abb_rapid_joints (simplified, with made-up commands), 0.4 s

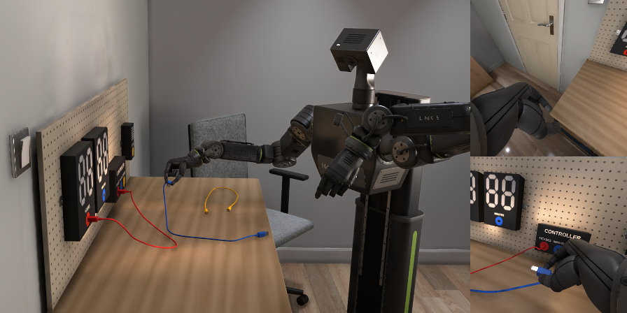R joints 144 132 -138 112 66 -34 29, 436 -503 111, 57 32 -76, 77 -53 35, 2, tips 14 29 104, 13 49 105, 6 37 55, -8 35 49, -18 34 45. L joints -3 113 17 133 98 -54 91, 419 233 281, 1 -55 -84, -87 -41 26, 13, tips 12 -21 104, 13 -57 105, 6 -36 62, -8 -34 55, -18 -32 50. Torso joints 678. Base. Camera 1252 1103 654, -54 -80 -24, -83 56 3
T_ROB_R: MoveAbsJ [144.0,132.5,-137.7,111.8,65.9,-33.5,28.6], v10, fine, tool0;
T_ROB_R: g_MoveTo 2.0;
T_ROB_R: Set_thumb [13.6,28.7,103.9];
T_ROB_R: Set_index [13.5,49.2,105.1];
T_ROB_R: Set_middle [5.6,37.4,54.6];
T_ROB_R: Set_ring [-8.1,34.6,48.9];
T_ROB_R: Set_little [-17.9,33.9,44.6];
T_ROB_L: MoveAbsJ [-2.6,113.1,17.0,133.0,98.4,-53.8,91.2], v10, fine, tool0;
T_ROB_L: g_MoveTo 12.6;
T_ROB_L: Set_thumb [12.2,-21.4,104.2];
T_ROB_L: Set_index [12.5,-57.1,105.3];
T_ROB_L: Set_middle [5.7,-36.1,62.3];
T_ROB_L: Set_ring [-8.4,-33.9,55.3];
T_ROB_L: Set_little [-18.0,-32.3,49.5];
Set_torso [678.5];
Set_base [0.0,0.0,0.0];

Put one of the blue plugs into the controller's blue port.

T_ROB_R: MoveAbsJ [143.4,132.1,-136.2,113.0,65.9,-34.7,29.8], v30, fine, tool0;
T_ROB_R: g_MoveTo 0.0;
T_ROB_R: Set_thumb [13.4,34.7,102.2];
T_ROB_R: Set_index [14.4,43.1,103.2];
T_ROB_R: Set_middle [5.5,37.4,55.0];
T_ROB_R: Set_ring [-8.2,34.2,49.1];
T_ROB_R: Set_little [-17.7,33.9,44.7];
T_ROB_L: g_MoveTo 12.7;
T_ROB_L: Set_thumb [12.4,-21.8,105.1];
T_ROB_L: Set_index [12.2,-56.7,105.4];
T_ROB_L: Set_ring [-8.5,-34.7,54.8];
T_ROB_L: Set_little [-17.6,-32.3,49.0];
Set_base [0.1,0.0,0.0];
